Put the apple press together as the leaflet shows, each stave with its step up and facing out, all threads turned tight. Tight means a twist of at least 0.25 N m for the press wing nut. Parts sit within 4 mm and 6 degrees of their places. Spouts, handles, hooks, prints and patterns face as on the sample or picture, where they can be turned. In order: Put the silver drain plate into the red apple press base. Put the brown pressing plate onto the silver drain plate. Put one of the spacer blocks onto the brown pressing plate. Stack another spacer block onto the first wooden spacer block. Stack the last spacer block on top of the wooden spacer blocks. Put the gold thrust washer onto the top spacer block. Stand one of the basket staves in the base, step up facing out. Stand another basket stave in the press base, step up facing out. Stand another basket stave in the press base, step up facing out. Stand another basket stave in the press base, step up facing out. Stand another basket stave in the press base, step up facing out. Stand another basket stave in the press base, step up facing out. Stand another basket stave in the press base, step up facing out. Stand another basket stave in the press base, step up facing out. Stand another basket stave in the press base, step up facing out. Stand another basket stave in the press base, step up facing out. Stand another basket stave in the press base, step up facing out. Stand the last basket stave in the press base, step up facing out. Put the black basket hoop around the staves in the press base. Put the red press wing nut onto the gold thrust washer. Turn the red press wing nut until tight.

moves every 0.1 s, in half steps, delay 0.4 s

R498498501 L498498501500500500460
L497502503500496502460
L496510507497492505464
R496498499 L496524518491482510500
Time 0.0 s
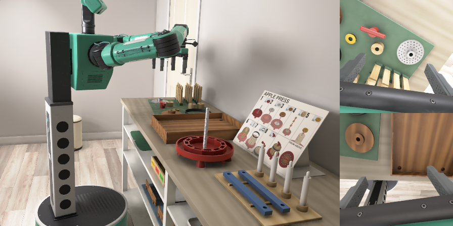C515 R513556684500600501549501413110e496515593 L480569794499600500452499588110e406528848

L498538528488470516500
L498550536483460519500
L497556538481456520500
L497558538477456519500
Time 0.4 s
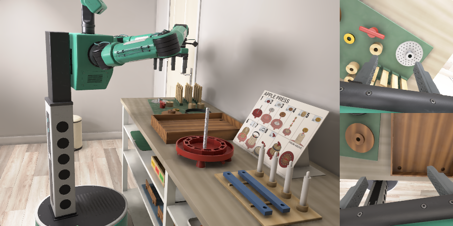C515 R513556684500600501549501413110e496515593 L480571796495600497446500584066e406529848

L500556537475454519500
L502556537474454516500
L504556536474454514500
L503554538473456512500
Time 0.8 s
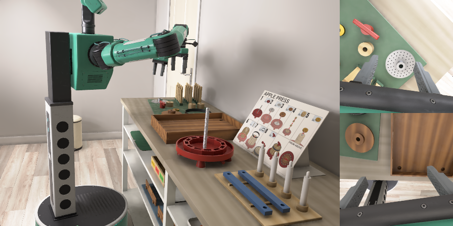C515 R513556684500600501549501413110e495515593 L480583803484597481423500564066e403537850

L505554538471456510500
L508554537470454505500
L508554537470454503500
L510550537471456501500
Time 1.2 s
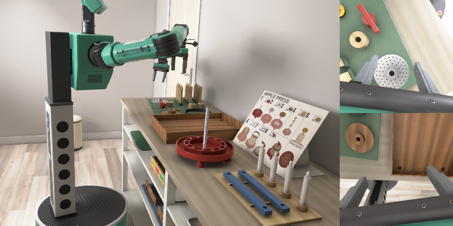C515 R513555684500600501549501413110e495515593 L481594810483590460408500539066e400545851

L510548537473458500500e473538502
L508538529478466499500
L504524519486478499500
L502512509492488498500
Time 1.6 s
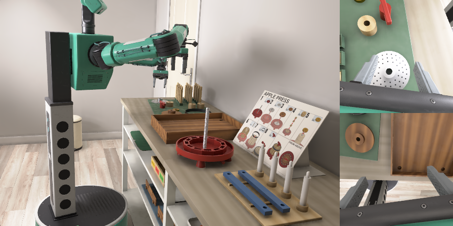C515 R513555684500600501549501413110e495515593 L483605818496578438400500507066e393555853

hold
hold
hold
L498498500
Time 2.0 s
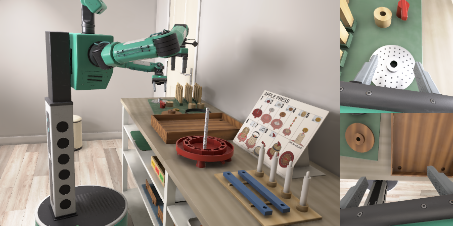C515 R513555684500600501549501413110e495515593 L485613824510569428401499485066e387561853

L499500498
L498508491
L500520484
L502540474
L501554469
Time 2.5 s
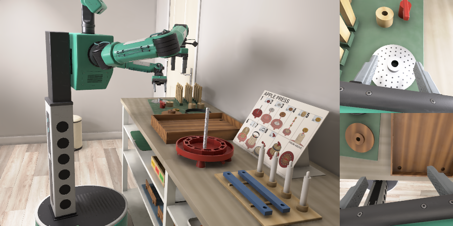C515 R513555684500600501549501413110e496515593 L485613824511568428401500484066e387562853

L499554477
L498544489500500498500
L499530498
L498520500
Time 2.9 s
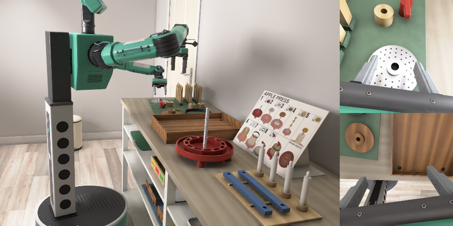C515 R513555684500600501549501413110e495515593 L486619820511568428401500484066e388564852

hold
L498502500
L498498500500500500460
L498498500500500500460
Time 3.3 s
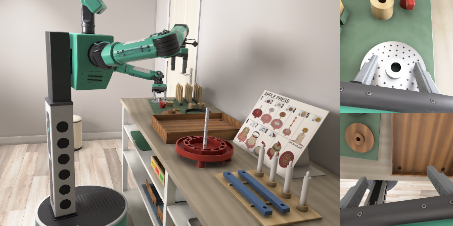C515 R513555684500600501549501413110e495515593 L486629817512568428401500485066e389569850

L498498500500500500460
L498498500500500500464
hold
hold
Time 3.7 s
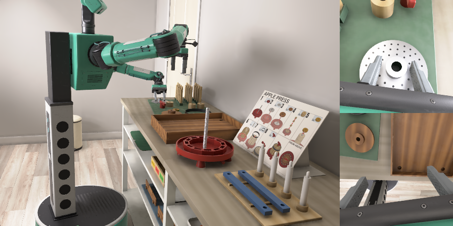C515 R513555684500600501549501413110e496515593 L486629817511568428401500485041e389570850

hold
hold
L496496499
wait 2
L498494500
L498482500
L498462500
L502432500500492500500
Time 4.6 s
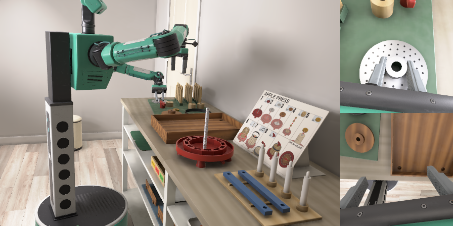C515 R513556684500600501549501413110e496515593 L486629817511568428401500485036e389570850

L510406502500480500500
L519392505500464500500e468454523
L528388504499450498500e464450524
L530390505499444498500
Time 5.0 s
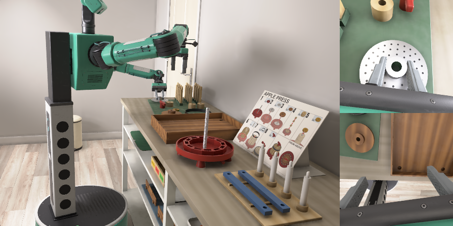C515 R513556684500600501549501413110e495515593 L486622817513568428402500483036e387567852

L529390507498444500500
L529390509498444500500
L529390509498444500500
L527400508498448500500
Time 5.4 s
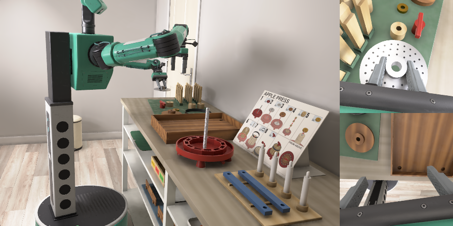C515 R513555684500600501549501413110e495515593 L491603818532569435410500456036e381559856

L521414507498456500500
L513436505498468500500
L507460504500480500500e504474501
L502480500500490500500e502484500
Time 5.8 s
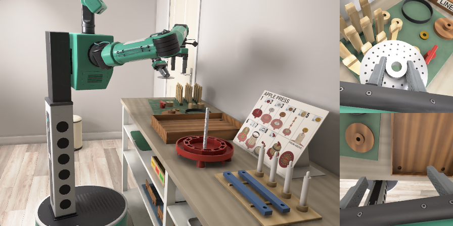C515 R513555684500600501549501413110e496515593 L498581820556568453435500424036e375548859

hold
hold
hold
hold
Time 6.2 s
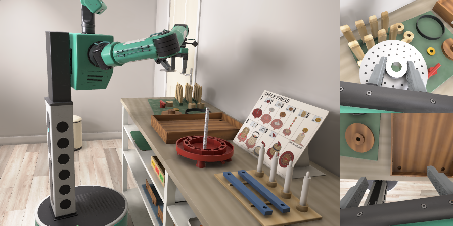C515 R513555684500600501549501413110e496515593 L501570822564568465452500412036e375540860

hold
B500499496
B499497488
B499495479
B498493471
B497491463
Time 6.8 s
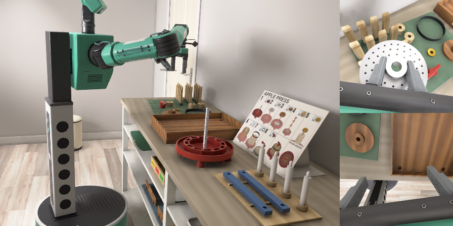C515 R513555684500600501549501413110e496515593 L501570822564568465452500412036e374539860

B497489455
B497487448
B496485441
B495484435
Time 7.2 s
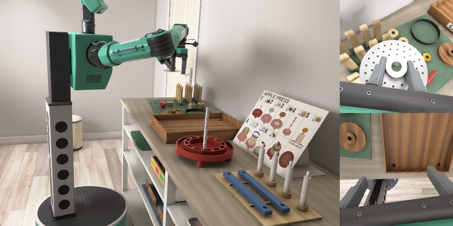C515 R512555670500600500542500409110e487515580 L511570808561568460445500416036e388539856

B494483430
B494482425
B494481421
B494480418
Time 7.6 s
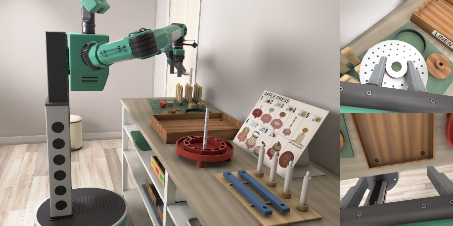C515 R506556640500600501526501403110e467515556 L529570777554568450432500427036e416539845

L498496500 B493479416
B493479415
B493479414
B493480415
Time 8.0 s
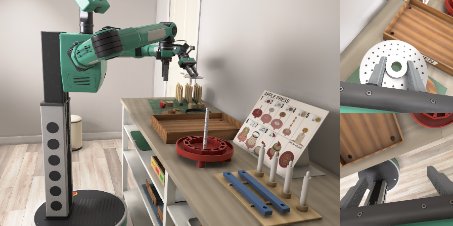C515 R493555608500600501506501400110e442515536 L542570737543568441419500442036e441539830

B493480417
B494481419
B494481422
B494482426
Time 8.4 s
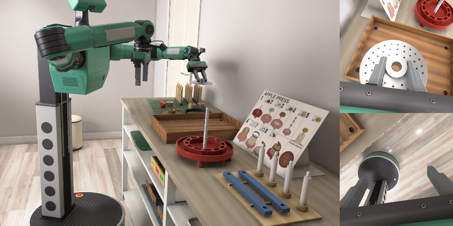C515 R465556567500600501478501402110e391515511 L548570678525568431406500466036e479539791

B495483432
B496485438
L499496506498500500500 B496486443
B496488450
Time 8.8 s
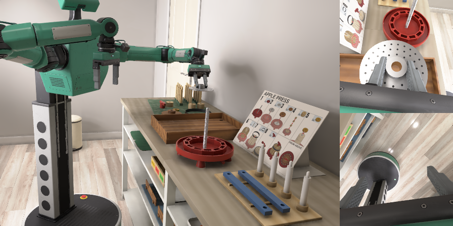C515 R437556544500600501459501409110e359515504 L541570635510568428401500486036e495539764

B497490458
B498492466
L501496504 B498494474
B499496483
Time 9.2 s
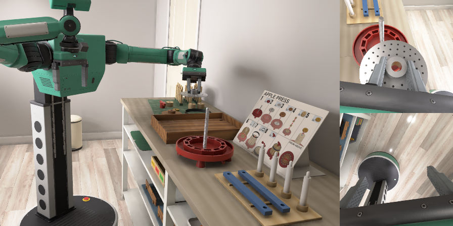C515 R410556528501600501443501418110e324515504 L528570599497568427400500504036e506539733

B499498492
hold
hold
hold
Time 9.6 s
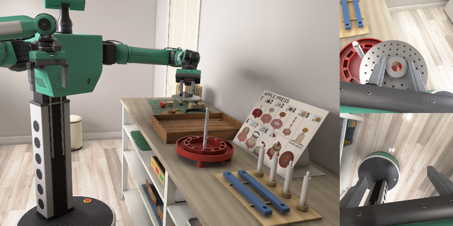C515 R395556522501600501436501423110e305515506 L519570582490568427401500513036e510540715

hold
hold
L510498494
L528500486
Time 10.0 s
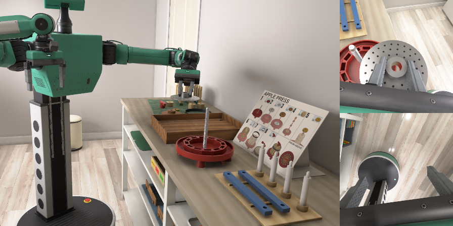C515 R394555522500600500435501424110e302515507 L519570581490568427401500514036e510540713

L554502470
L576504454
L586506448
L581508451
L557510468
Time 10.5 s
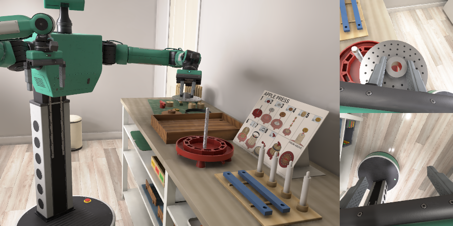C515 R393555522501600500435501424110e302515507 L521570579490568427401500514036e511540711

L530514484
L511516498
L501520502
L498530501
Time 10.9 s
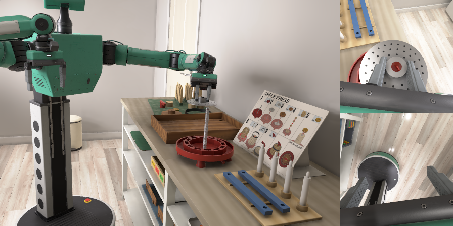C515 R394556522500600500435501424110e302515507 L540573568489568428401500514036e512543694

L498542501
L498556501
L500568502
L500574502500500500500e494532490
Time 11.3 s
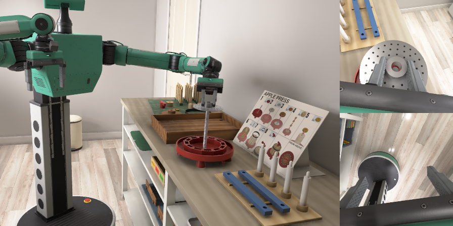C515 R393555522501600500435501424110e302515507 L543577567490568427401500514036e512545693

L500574502e494530488
L500574502
L500576502
L500576502
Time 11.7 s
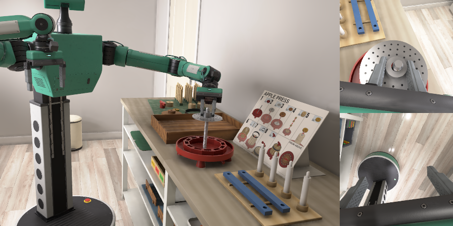C515 R393555522500600500435501424110e302515507 L542589567490568427401500514036e511551692

L501572502
L501560502
L501544502
L500526502
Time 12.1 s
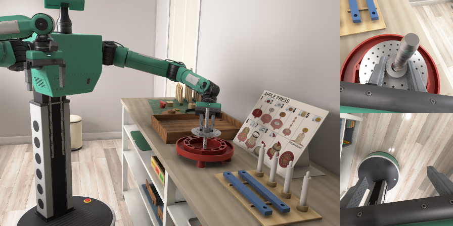C515 R393555522501600500435501424110e302515507 L542608567490568428401500514036e509560690

L501516502
hold
hold
hold
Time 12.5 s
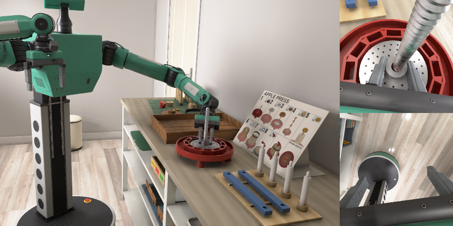C515 R393555522501600500435501424110e302515507 L542619567489568428401500515036e508565689

L500496500500500500530
hold
L500498502
hold
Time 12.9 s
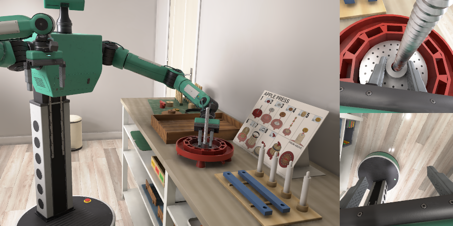C515 R393555522501600500435501424110e302515507 L542622567489568428401500515036e507566689

hold
hold
hold
L499488512
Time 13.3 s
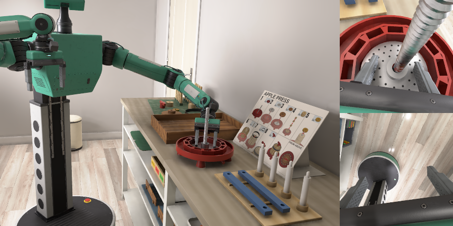C515 R394556522500600500435501424110e302515507 L543622566489568428401500515066e507566688

L502474527
L505454550
L502442572500500500512
L491450599
L479468618
L470482629
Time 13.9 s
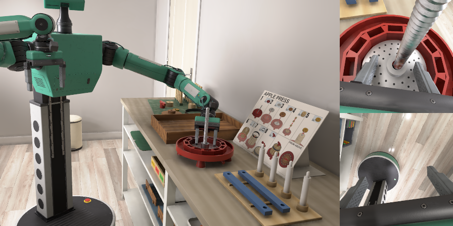C515 R394556522500600501435501424110e302515507 L543620569489568428401500515066e508565691

L467490632e473474625
L465492633
L465492633
L465492633
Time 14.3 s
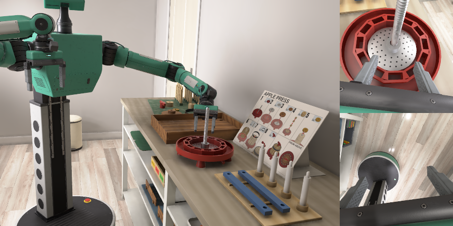C515 R393555522501600501435501424110e302515507 L542610588490568428401500514066e508559712

L465492633
L465492633
L465492633
L465492632
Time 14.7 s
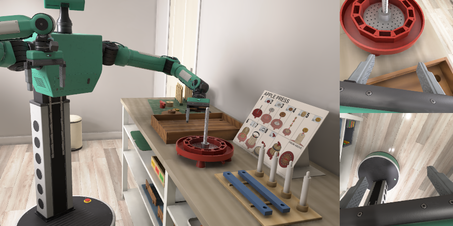C515 R394555522500600500435501424110e302515506 L534608619490568428401500514078e498551744

L465492632
L465494633
L467492634e422438560
L465492632e420444553
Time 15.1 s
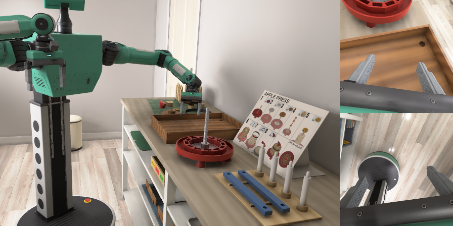C515 R394555522500600500435501424110e302515506 L528606643490568428401500514078e488544760

L465492632e417450548
L465492632
L467492632
L467492632
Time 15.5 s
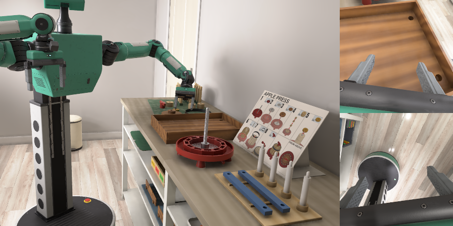C515 R394555522500600500435501424110e302515506 L521605671490568428401500514078e471529776

L466492630
L468492620
L472492604
L480494575
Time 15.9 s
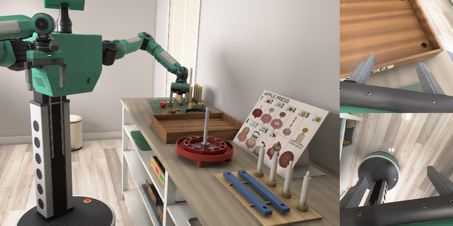C515 R394555522500600500435501424110e302515506 L514603699489568427401500514078e454519785

L487496546500500498500
L493498521
hold
hold
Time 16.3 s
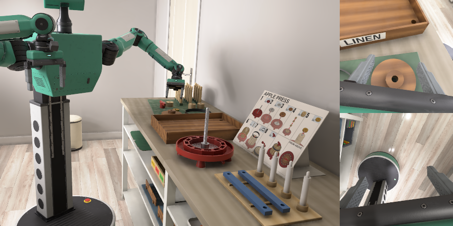C515 R394555522500600500435501424110e302515506 L508601725489568427401500514078e440514789

hold
hold
hold
hold
hold
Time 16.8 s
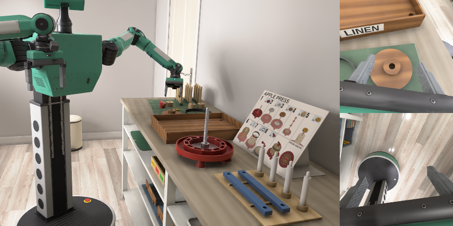C515 R394555522500600500435501424110e302515506 L507601731490568427401501514078e437513790

L497508495
L496520491
L498540483
L499558477502502500500
L500570473
L498574473
L498562483
